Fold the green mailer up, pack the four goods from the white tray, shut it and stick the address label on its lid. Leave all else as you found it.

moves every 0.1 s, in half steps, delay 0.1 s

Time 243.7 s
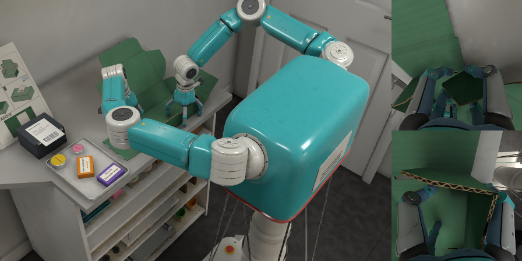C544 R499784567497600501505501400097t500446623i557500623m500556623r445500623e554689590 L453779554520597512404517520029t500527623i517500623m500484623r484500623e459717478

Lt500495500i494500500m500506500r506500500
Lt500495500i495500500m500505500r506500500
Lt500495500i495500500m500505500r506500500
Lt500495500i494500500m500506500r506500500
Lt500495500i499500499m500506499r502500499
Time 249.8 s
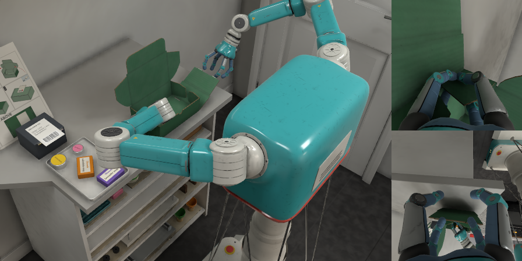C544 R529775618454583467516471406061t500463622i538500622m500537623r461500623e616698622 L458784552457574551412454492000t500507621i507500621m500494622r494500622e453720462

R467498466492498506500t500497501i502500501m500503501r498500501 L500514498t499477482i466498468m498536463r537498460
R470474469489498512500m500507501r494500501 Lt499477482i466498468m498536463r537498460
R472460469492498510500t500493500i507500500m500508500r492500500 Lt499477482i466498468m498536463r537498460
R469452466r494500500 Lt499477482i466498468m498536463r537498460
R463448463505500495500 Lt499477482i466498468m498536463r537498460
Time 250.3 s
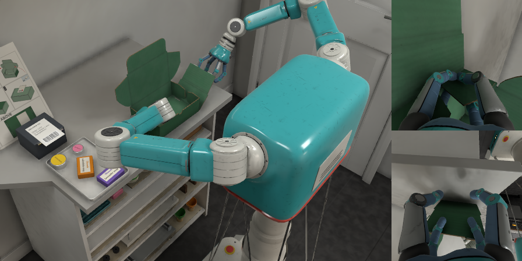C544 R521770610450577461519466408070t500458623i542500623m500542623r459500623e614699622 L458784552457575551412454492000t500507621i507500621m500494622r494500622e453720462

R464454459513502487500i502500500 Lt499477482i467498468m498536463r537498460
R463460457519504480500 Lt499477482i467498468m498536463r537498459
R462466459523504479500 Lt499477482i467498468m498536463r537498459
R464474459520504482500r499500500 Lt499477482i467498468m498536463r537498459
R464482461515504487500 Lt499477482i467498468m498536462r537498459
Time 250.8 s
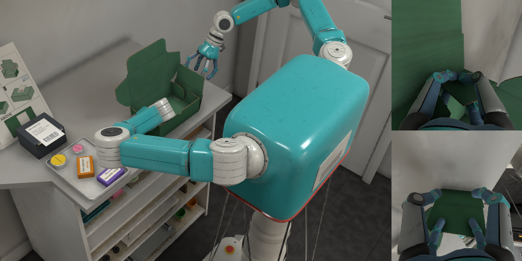C544 R511760598461588475513478403075t500455623i544500623m500544623r456500623e600684618 L458784552457575551411454492000t500507621i507500621m500494622r494500622e453720462

R464490461505502495500 Lt499477482i467498468m498536462r537498459
R465496463498500502500 Lt499477482i467497468m498536462r537498459
R479498477 Lt499477482i467497469m498536463r537498459
Lt499477482i467497469m498536463r537498459
Rm500503501 Lt499477483i467497469m498536463r537498459
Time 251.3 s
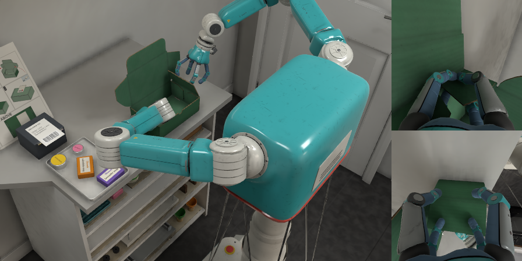C544 R504759590463590478511481402074t500455623i544500623m500542623r455500623e588680613 L458784552457575551411454492000t500508621i507500621m500494622r494500622e453720462

Lt499477483i467497469m498536463r537498459
R497498497m500504501 Lt499477483i467497469m498536463r537498459
R489508487497498503500m500505501 L502516498500498502500t499477483i467497469m498536463r537498459
R480522479492498506500 L503518497496498499500t499477482i467497469m498536463r537498459
R479530477 L503518497t499477482i467497469m498536463r537498459
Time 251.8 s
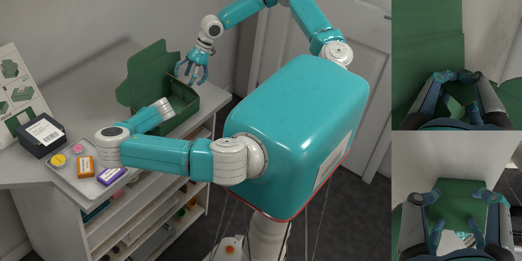C544 R502760588462589476513480403073t500455623i544500623m500542623r455500623e587681613 L459784551458576550411455492000t500508621i507500621m500494622r494500622e453720463

R482534480500502500500m500506500 Lt499478483i467497469m498536463r537498459
R489540485510502492500 Lt499478483i467497469m498536463r537498459
R494544490518502486500m500506500 Lt499478483i467497470m498536463r537498459
R497542493526504477500 Lt499478483i467497470m498536463r537498459
R499540496531506472500 Lt499478483i467497470m498536463r537498459
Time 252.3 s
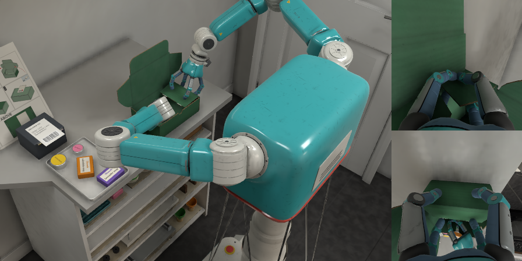C544 R499771585467593483510485402079t500455623i544500623m500547623r455500623e578684609 L459784551458576549411456492000t500508621i507500621m500494622r494500622e453720463

R503538503536508469500m500501500 Lt499478483i467497470m498536463r537498459
R510534510536506469500t500504500i496500500m500497500r504500500e431492435 Lt499478483i467497469m498536462r537498458
R508520510523504481500t500512500i488500500m500493500r512500500e458496458 Lt499478483i467497469m498536462r537498458
Rt500512500i488500500m500500499r505500500 Lt499478483i467497469m498536462r537498458
Rt500512500i488500500m500502500r499500500 Lt499478483i467497469m498536462r537498458
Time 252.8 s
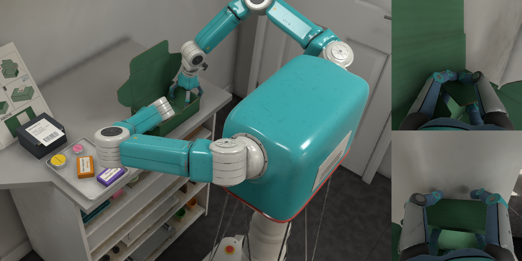C544 R501779586489599509504509400072t500462623i538500623m500548623r458500623e561681595 L459784551458576549411456493000t500508621i507500621m500494622r494500622e453720463

Rt500513500i488500500 Lt499478483i467497469m498536462r537498458
Rt500513500i488500500 Lt499478483i467497469m498536462r537498458
Rt500513500i488500500 Lt499478483i467497469m498536462r537498458
R500498500t500509500i488500500 Lt499478483i467497470m498536462r537498458
Rt500506500i494500500 Lt499478483i467497470m497536462r537498458
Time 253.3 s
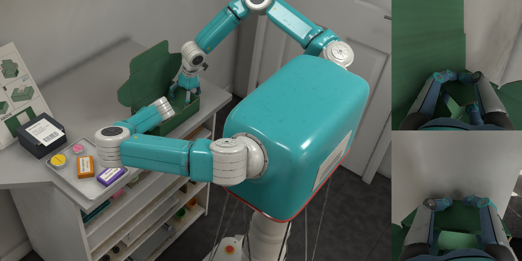C544 R501780586489599509504509401056t500481624i522500623m500551623r456500623e561681595 L459784551458576549411456493000t500508621i507500621m500494622r494500622e453720463

Rt500504500i494500500 Lt499478483i467497470m497536462r537498458
Rt500504498i495500497m500494500r506500499 Lt499478483i467497470m497536462r537498458
Rt500512493i482500490m500478498r521500496 Lt499478484i467497470m497536462r538497458
Rt500519487i473500481m500465492r534500490 Lt499478484i467497470m497536462r538497458
Rt500519487i475500482m500468492r533500489 Lt499478484i468497470m497536462r538497458
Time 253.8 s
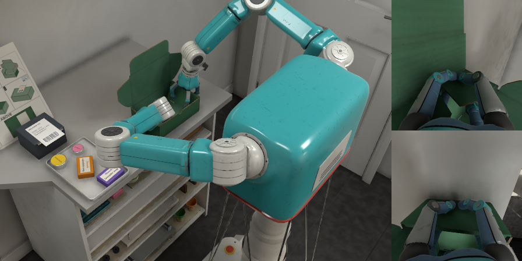C544 R501780586489599509504509401038t500489621i511500620m500541623r463500622e561681595 L459784551458576549411456493000t500508621i507500621m500494622r494500622e453720463

Rt500519486i474500480m500472491r531500487 Lt499478484i468497470m497536462r537497458
Rt500520485i471499476m500473490r532499485 Lt499478484i468497470m497536462r538497458
Rt500521483i470499473m501476490r530499485 Lt499478484i468497470m497536462r538497458
Rt500518486i474500476m500482492r519498491 Lt499478484i468497470m497536462r538497458
Rr519498491 Lt499478484i468497470m497536462r538497458
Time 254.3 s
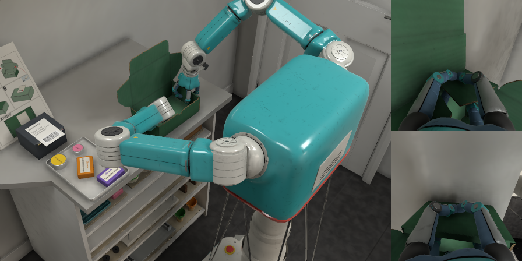C544 R501780587490599509504509401012t500495618i506500618m500520618r480500618e561681595 L459784551458576549411456493000t500508621i507500621m500494622r494500622e453720463

Rt500514490i479500483m500487494r515499494 Lt499478484i468497471m497536462r538497458
R495492493t500505497i492500495m500496498r505500498 Lt499479484i468496471m497536462r538497458
Rt500499500i501500500m500501500r499500500 Lt499479484i468496471m497536462r538497458
R495490493t500498500i502500500m500503500r498500500 Lt499479484i468496471m497536462r538497458
R495490495t500498500i503500500m500504500r496500500 Lt499479484i468496471m497536462r538497458
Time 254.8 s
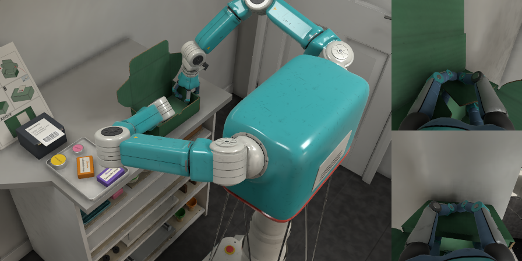C544 R501779586490599509504509401016t500492619i508500619m500522619r478500619e561680595 L459784551458576549411456493000t500508621i507500621m500494622r494500622e453720463

Rt500497499i503500500m500504500r496500500 Lt499479484i468496471m497536462r538497458
Rt500486502i514500502m500508502r491500502 Lt499479484i468496471m497536462r538497457
R497494497t500481502i518500503m500507503r492500503 Lt499479484i468496471m497536462r538497457
Rt500480503i520500503m500505503r495500503 Lt499479484i468496471m497536462r538497457
R500492500t500492502i509500502m500501502r500500502 Lt499479484i468496471m497536462r538497457
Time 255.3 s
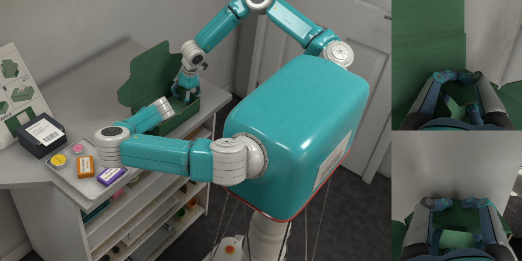C544 R501779586489599509504509400043t500474622i525500622m500530621r470500621e561680595 L459784551458576549411456493000t500508621i507500621m500494622r494500622e453720463

R500466500t500500502i502500502m500497502r503500502 Lt499479484i468496471m497536462r538497457
R500440500t500502501i498500501m500499501r501500501 Lt499479484i468496471m497536462r538497457
R500438500498500498500t500504501i496500501m500497501r503500501 Lt499479484i468496471m497536462r538497457
R500454500497500495500t500505500i495500500m500496500r504500500 Lt499479485i468496471m497536462r538497457
R498470502494500492500t500506500i495500500r505500500 Lt499479485i468496471m497536462r538497457
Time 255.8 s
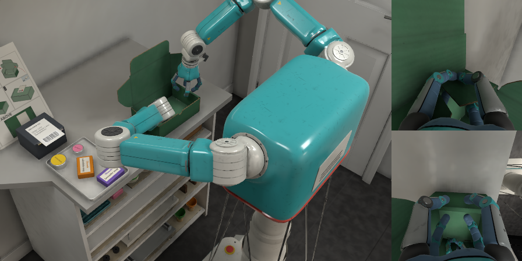C544 R501767586491599508504508400039t500475624i526500623m500528623r472500623e564674595 L459784551458576549411456493000t500508621i507500621m500494622r494500622e453720463

R496482501490500490500t500506500i491500500m500492500r508500500 Lt498479485i468496471m497536462r538497457
R498488502489500487500t500506500i495500500m500489500r511500500 Lt498479485i468496471m497536462r538497457
R498492500490500490500t500506500i494500500m500495500r505500500 Lt498479485i468496471m497536462r538497457
R498498498493500494500t500506500i494500500m500495500r505500500 Lt498479485i468496472m497536462r538497457
R500502498t500506500i494500500m500495500r505500500 Lt498479485i468496472m497536462r538497457
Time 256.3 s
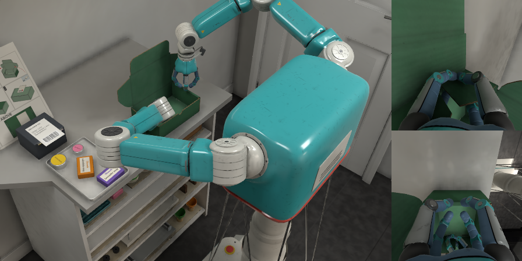C544 R500765586499600499505499400021t500484624i517500624m500519623r482500623e564678596 L459784551458576549411456493000t500508621i507500621m500494622r494500622e453720463

R500502500t500506500i494500500r505500500 Lt498479485i468496472m497536462r538497457
R500502502t500506500i494500500m500495500r506500500 Lt498479485i468496472m497536462r538497457
R500502500t500506500i494500500m500494500r506500500 Lt498479485i468496472m497536462r538497457
Rt500506500i494500500m500494500r506500500 Lt498479485i468496472m497536462r538497457
Rt500506499i493500499m500494499r506500499 Lt498479485i468496472m497536462r538497457
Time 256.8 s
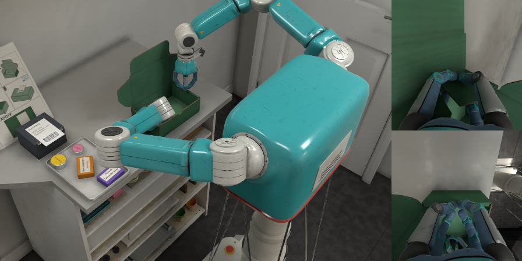C544 R500766586500600499504499400007t500492624i510500624m500512624r489500624e563678597 L459784551458576549411456493000t500508621i507500621m500494622r494500622e453720463

Ri493500499m500494499r506500499 Lt498479485i468496472m497536462r538497457
Rt500504499m500494500r506500500 Lt498479485i468496472m497536462r538497457
R500502500r506500499 Lt498480485i468496472m497536462r538497457
R500506500t500506497i490500495m500494497r508500496 Lt498480485i468496472m497536462r538497457
R500508500t500515491i479500487m500482488r519500487 Lt498480485i469496472m497536462r538497457
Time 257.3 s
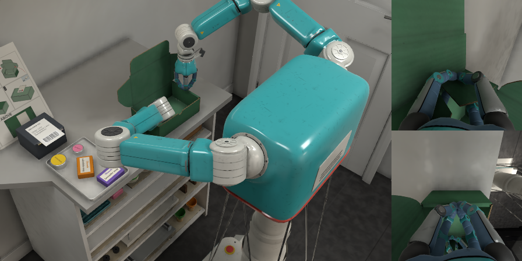C544 R500766586499600499504499400000t500494625i508500625m500508625r492500625e563679597 L459784551458576549411456493000t500508621i507500621m500494622r494500622e453720463

R500514500t500523484i468500475m500471477r530500476 Lt498480485i469496472m497536462r538497456
R500518502t500529476i457500463m500464465r538500464 Lt498480485i469496472m497536462r538497456
R500522502t500525481i461500471m500469473r533500471 Lt498480485i469496472m497536462r538497456
R500526502t500521486i467500478m500475480r528500478 Lt498480485i469496472m497536461r538497456
R498500502t500520486i470500476m500474480r528500479 L498500502500500500500t498480485i469496472m497536461r538497456
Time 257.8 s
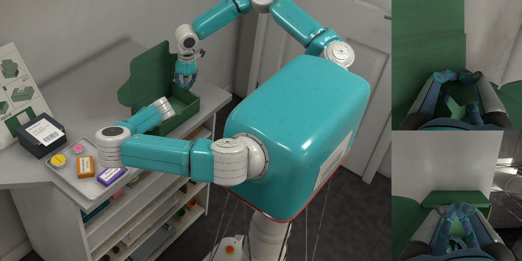C544 R501766585499600499505499400000t500496624i505500625m500505623r494500624e563679597 L459784551458576549411456493000t500508621i507500621m500494622r494500622e453720463

Rt500521484i469500473m500473478r529500477 Lt498480485i469496472m497536461r538497456
Rt500523483i468500471m500472477r530500475 Lt498480485i469495472m497536461r538497456
Ri467500471m500471476r531500474 Lt498480485i469495472m497536461r538497456
Rt500524482i466500470m500471475r532500473 Lt498480486i469495472m497536462r538497456
Ri465500469m500470474r533500472 Lt498480486i469495472m497536462r538497456
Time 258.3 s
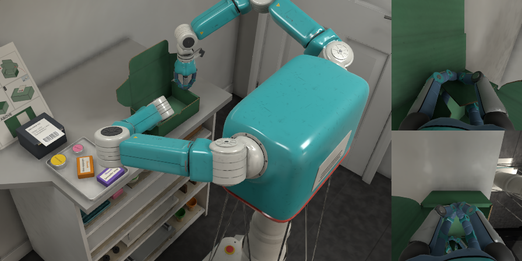C544 R500766586500600499504499400000t500496624i506500625m500505623r494500624e563679597 L458784552459577549410456493000t500508621i507500621m500494622r494500622e453720463

R502496498t500525481i464500468m500469473r533500471 Lt498480486i469495473m497536462r538497456
R502486498t500526480i464500466m500468471r534500469 Lt498480486i469495473m497536462r538497456
R502478500504500501500t500524481i465500468m500469473r533500471 Lt498480486i469495473m497536462r538497456
R502480498508500508500t500511490i480500482m500484485r519500484 Lt498480486i469495473m497536462r538497456
R502490498513500513500t500488498i507500496m500509498r493500497 Lt498480486i469495473m497536462r538497456
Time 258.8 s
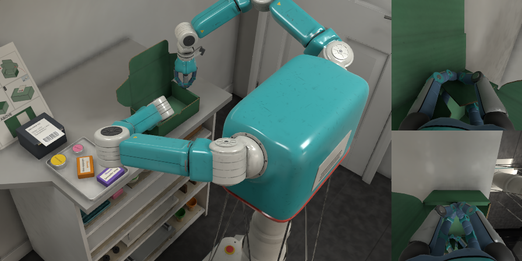C544 R500764586499600501504501400000t500496623i506500625m500505623r494500624e564677596 L458784552459577549410456493000t500508621i507500621m500494622r494500622e453720463

R502492498515500516500t500477500i523500499m500524501r478500500 Lt498480486i469495473m497536462r538497456
R502494498515500516500t500480501i523500500m500524502r478500501 Lt498480486i469495473m497536462r538497456
R502494498515500516500t500484502r482500502 Lt498480486i469495473m497536462r538497456
R502500498513498513500 Lt498480486i469495473m496536462r538497456
R502520498508500508500t500496500 Lt498480486i469495473m496536462r538497456
